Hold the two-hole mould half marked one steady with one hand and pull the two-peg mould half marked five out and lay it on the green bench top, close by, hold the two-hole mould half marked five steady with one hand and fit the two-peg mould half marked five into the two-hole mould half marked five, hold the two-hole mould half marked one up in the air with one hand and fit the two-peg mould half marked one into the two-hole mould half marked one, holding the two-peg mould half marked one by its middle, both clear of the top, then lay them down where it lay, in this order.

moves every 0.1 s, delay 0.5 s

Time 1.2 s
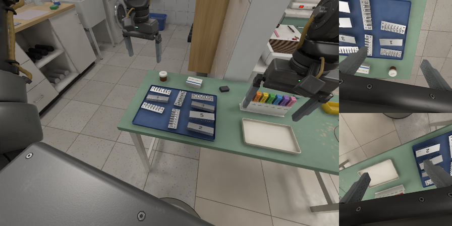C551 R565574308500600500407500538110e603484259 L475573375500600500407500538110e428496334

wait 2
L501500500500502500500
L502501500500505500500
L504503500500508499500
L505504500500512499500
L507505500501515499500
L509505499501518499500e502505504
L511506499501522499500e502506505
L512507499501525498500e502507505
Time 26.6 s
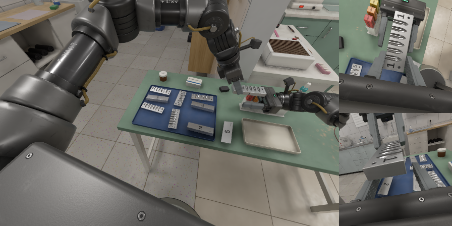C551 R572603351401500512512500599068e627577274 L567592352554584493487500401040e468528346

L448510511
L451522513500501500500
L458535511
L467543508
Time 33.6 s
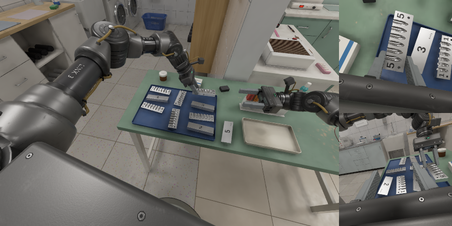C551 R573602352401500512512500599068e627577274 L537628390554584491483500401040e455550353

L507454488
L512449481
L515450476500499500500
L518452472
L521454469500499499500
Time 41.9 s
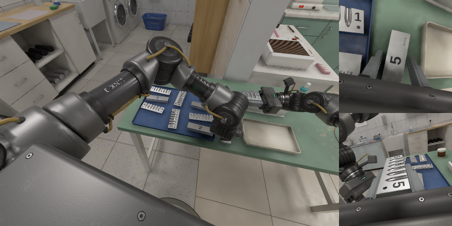C551 R573603351401500513513500599040e627577274 L566639334541581542590473465052e494555338

L500500500500500500460
hold
L499500499500500500460
hold
hold
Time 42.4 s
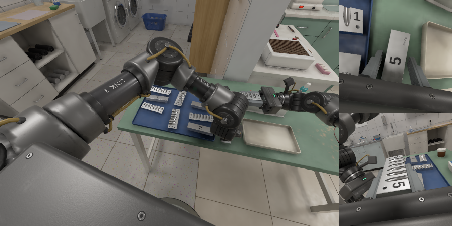C551 R573603352401500513513500599040e627577274 L566640334541581543590472465052e494555338

L500495500
L500489500
L500481500
L500477500
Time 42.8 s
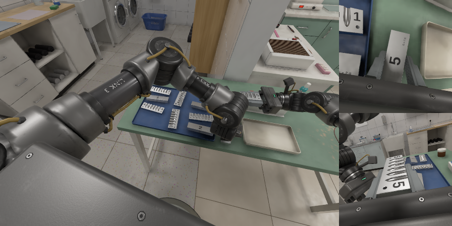C551 R573603352401500513513500599040e627577274 L566640334541581543590472465039e493555338

L500475500
L500478500
L500486500
hold
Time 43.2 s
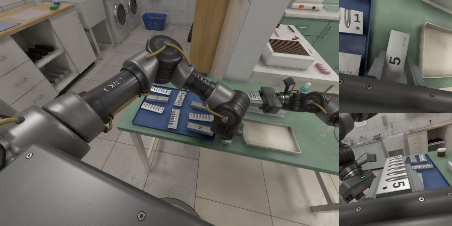C551 R572603351401500513513500599040e627577273 L566637334541581542590472465039e493554338

hold
hold
L499488499
L500475500500501500500
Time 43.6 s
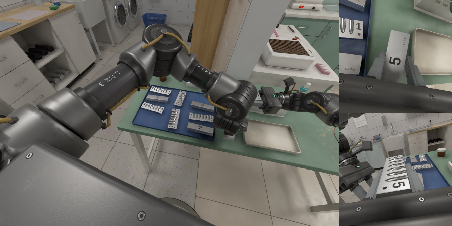C551 R573603352401500513513500599040e627577274 L566628334541581542590472465039e493548338

L501462503501506501500e490470502
L502457505502511501500e484467504
L502457508503516502500
L503462509504518502500
L503466510504519502500
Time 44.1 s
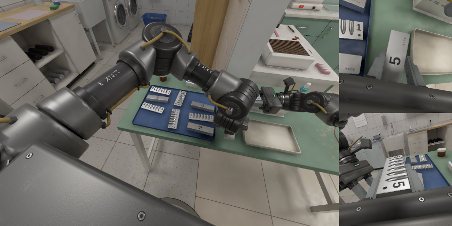C551 R573603351401500513513500599040e627577273 L566627334541581542590473465039e493546338

L503469509504519501500
L505470509505520500500
L505471509505520500500
L505473509504520500500
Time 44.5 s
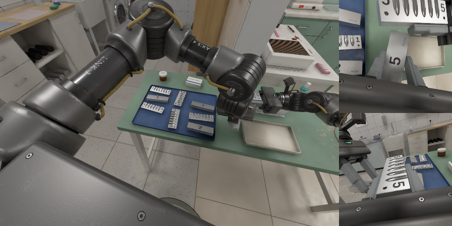C551 R572603352401500513513500599040e627577274 L567611336545581539585475453039e487534340

L505474509504520499500
L503478509505519500500
L502479510505519500500
L501488508504518501500
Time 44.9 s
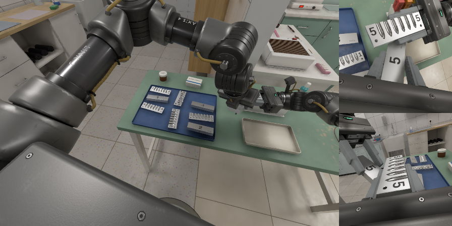C551 R573602351401500512512500599040e627577274 L567599339551581530570481431039e478528343

L501494505503511501500
L500499502501504500500
hold
hold
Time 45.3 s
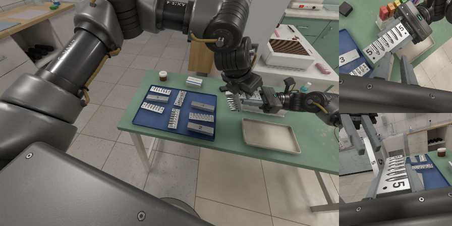C551 R573603351401500513513500599040e627577273 L569590343556581519548486413014e471524344

L493502504501504501536
L486504509501508502500
L479506514501512503500
R499500500 L475508517502515503500
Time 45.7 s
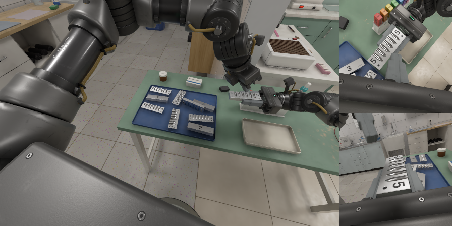C551 R573603351401500513513500599040e627577273 L570587345558581512533490406000e469523344

L472511518502517503500
L470514520502518504500
L469518520502518505500
L469521521503518504500
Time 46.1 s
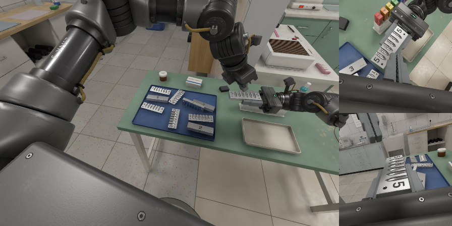C551 R572603352401500513513500599040e627577274 L568587346558581511530491405002e466524346

L468525521503519504500
L467528521503519505500
L468532521503519505500
L469536520502518504500
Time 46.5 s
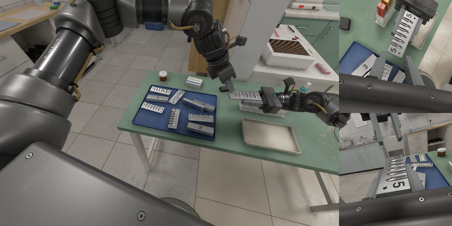C551 R573603351401500513513500599040e627577274 L556592354554584499506495400036e457526349

L470538520502517504500
L473535518502516504500
L477530515502514503500
L482524512502511503500
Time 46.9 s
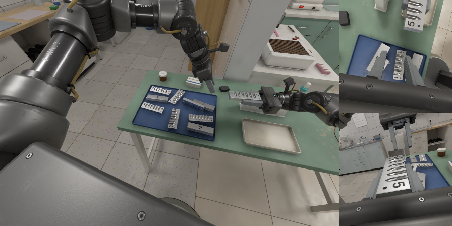C551 R573603351401500513513500599040e627577273 L544601363548587489480499402036e451529350

L490513507
hold
hold
hold
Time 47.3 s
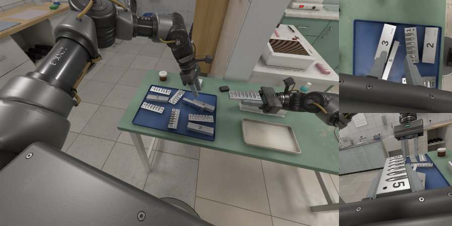C551 R572603351401500513513500599040e627577273 L533614370540590482460500408036e451535352

hold
L500509500
L500519500
L500525499
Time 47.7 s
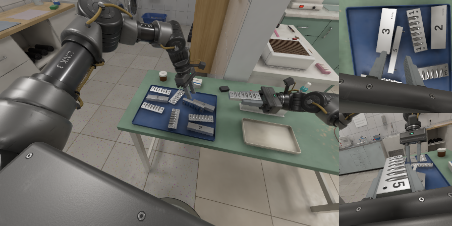C551 R572603351401500513513500599040e627577273 L527623374535591479449500414036e453537352

L500522500
L500517500
L500512500
L500507500
L499503500
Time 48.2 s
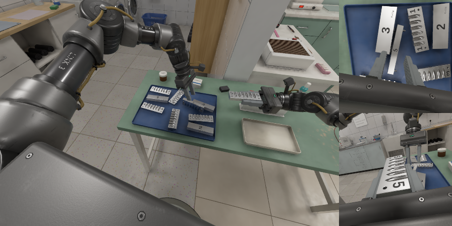C551 R572603352401500513513500599040e627577274 L527626374535591479449500414036e454539352

hold
L500500499500500500464
hold
L500500500
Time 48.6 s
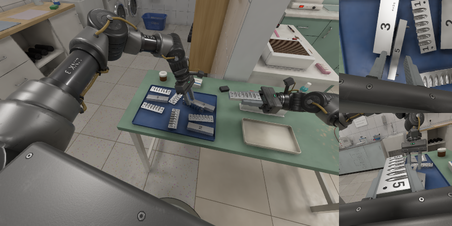C551 R572603351401500513513500599040e627577274 L527634374535591479449500414036e455544353

hold
hold
hold
L500499500
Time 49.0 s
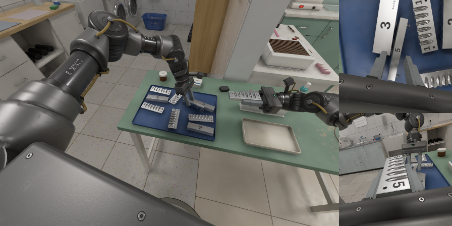C551 R572603351401500513513500599040e627577273 L527635374535591479449500414036e455545353

L499495499
L499489499
L499481499
L500476498
L499475497
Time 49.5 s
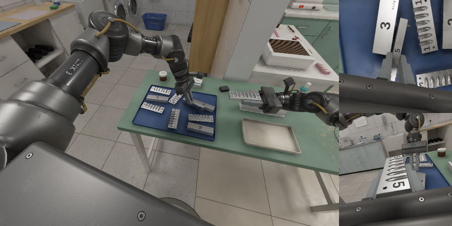C551 R572603351401500513513500599040e627577274 L527635374535591479449500414015e455545353

L499477497
L498486498
hold
hold
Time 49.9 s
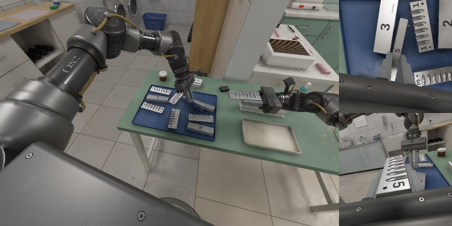C551 R572603351401500513513500599040e627577273 L527630374535591479449500414014e454542352

hold
L490499496503499498500
L479498493505497497500
L466496489508495496500e447492500
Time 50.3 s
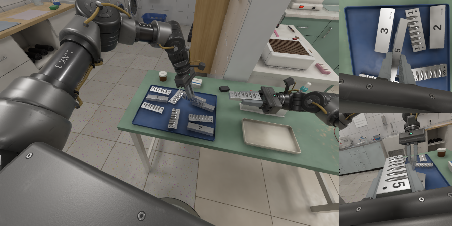C551 R572603351401500513513500599040e627577274 L526622373535591479449500414014e452537352

L458496487510494495500e439492496
L453496485511494495500
L450497483511494495500
L449498483512494495500
L448501483512493494500
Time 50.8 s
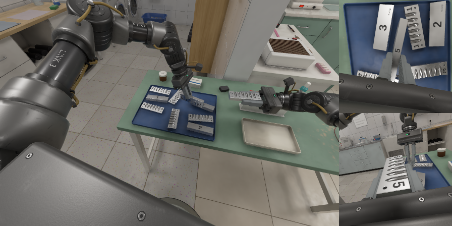C551 R572603351401500513513500599040e627577273 L523623372536592482450503414014e444536352

L448502483512493494500
L449504484512493495500
L455510486511494496500
L464517488508496496500
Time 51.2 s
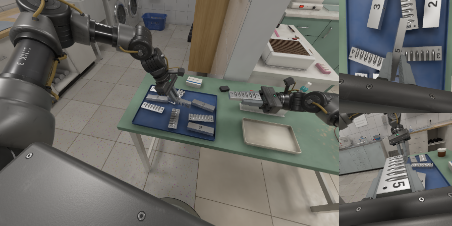C551 R572603351401500513513500599040e627577273 L505621366543590501459520411014e419534350

L479522492505498498500
L490524497502499499500
L499520500
L500514500
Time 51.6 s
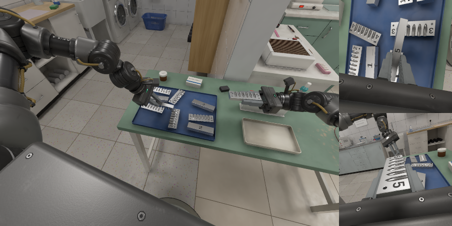C551 R573603351401500513513500599040e627577273 L484622360549584521470539413014e392539340

L501507499
L500504499500500500540
L500501500500500500540
L500501500500500500540
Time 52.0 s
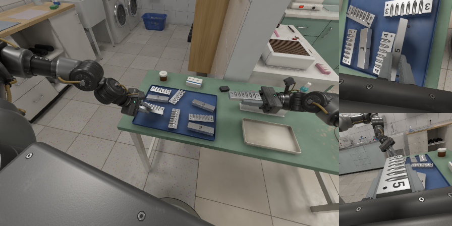C551 R573603351401500513513500599040e628577273 L474630357551581530475547415014e381549333

L500500500500500500540
L500499500500500500533
hold
hold
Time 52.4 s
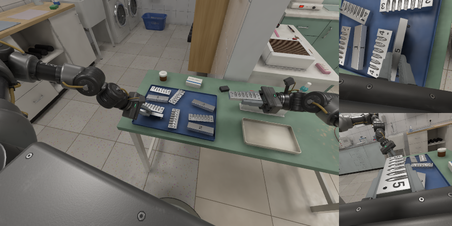C551 R573603351401500513513500599040e627577274 L474634357551581530475547415015e381551333

hold
hold
hold
L500493499
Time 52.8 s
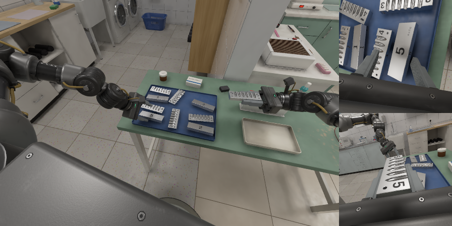C551 R572603351401500513513500599040e627577273 L474635357551581530475547415073e381551333

L500486499499500500475
L501482500496500500500
L501484500492500501500
L502491501487501501500
L502497501484501501500
L503500501482501502500
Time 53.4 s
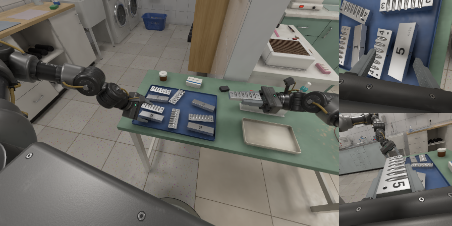C551 R573603351401500513513500599040e627577273 L474634357551581530475547415077e381551333

L503501500481501502500
L503501500481501502500
L502501500481501502500
L502501501481501502500
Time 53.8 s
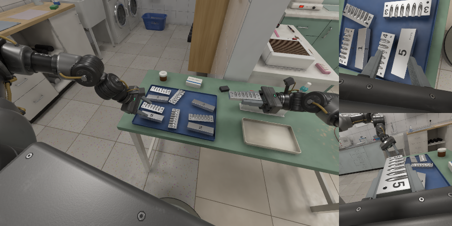C551 R572603352401500513513500599040e627577274 L474628357551584521474538411052e382546333

L503501501481501502500
L503500500483501501500
L502499500484501501500
L501499500487501501500
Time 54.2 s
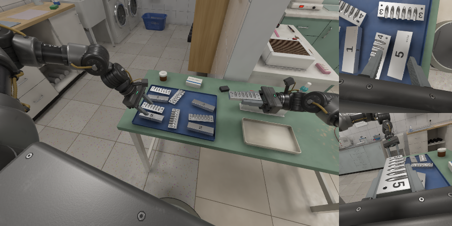C551 R572603351401500513513500599040e627577273 L475628357549587498473513405052e387544337

L502500500490500501500
L501500500494500501500
hold
hold
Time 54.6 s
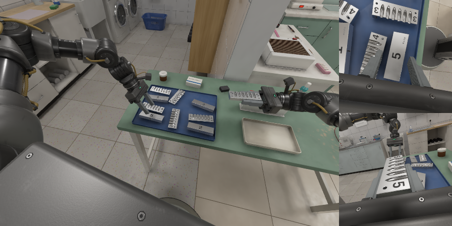C551 R572603351401500513513500599040e627577273 L476628357546585475471487405052e395544342

hold
L503508496501500500495
L506516493
L506520493
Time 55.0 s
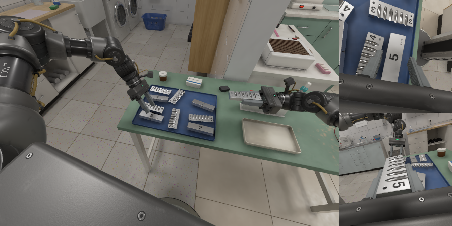C551 R572603351401500513513500599040e627577273 L477628358545581462471473408052e401544345

L502517495
L500514496
L499511496
L498512496
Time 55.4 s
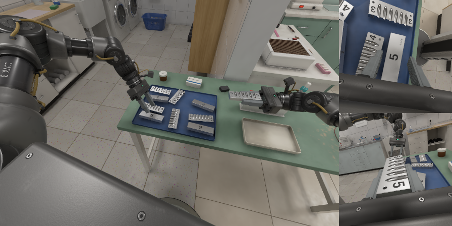C551 R573603351401500513513500599040e627577274 L477628358545581462471473408052e401545345

L498512496498500501460
L498512496497500502460
L498512496497500502460
L499510498498500502466
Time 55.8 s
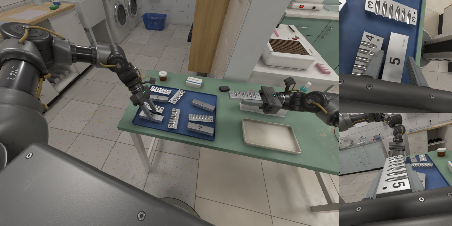C551 R573603352401500513513500599040e627577274 L479635356545581463471474408047e402549346

hold
L499511501
L499510501
L499506501
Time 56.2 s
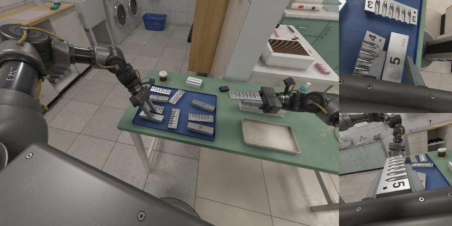C551 R572603352401500513513500599040e627577274 L478636355546581463471475408034e401549346

L499500500
L499491500
L499481500
L500475499
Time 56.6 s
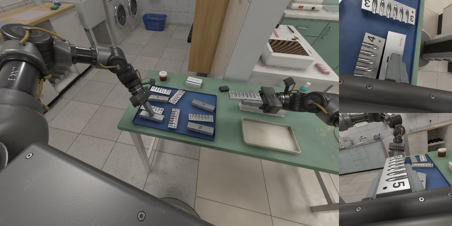C551 R572603352401500513513500599040e627577274 L478636355546580462470473408000e402549347

L500477499e497485497
L500487499
L500495501
hold
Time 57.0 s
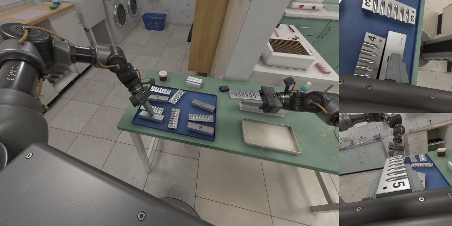C551 R572603351401500513513500599040e627577273 L478635354545581462471472408000e401548345

hold
hold
L497500507500500500540
L495500514500500500540
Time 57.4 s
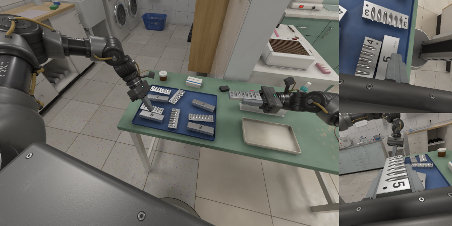C551 R572602352401500513513500599040e627577274 L478626354545581462471473408000e400543345

L496500512500500500540
L498500504500500500540
L499500500500500500527
hold
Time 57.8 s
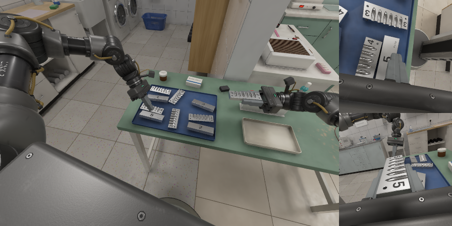C551 R572602351401500513513500599040e627577273 L478626354545581462471473408000e400543344

hold
hold
L504511496500500500495
L507520493
